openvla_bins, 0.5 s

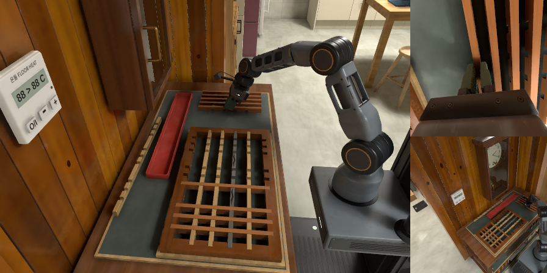R 103 -132 1272, -39 71 59, 11 -60 79, 11. Camera 1488, -3 -80 -61

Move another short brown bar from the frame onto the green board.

128 128 128 128 128 128 65
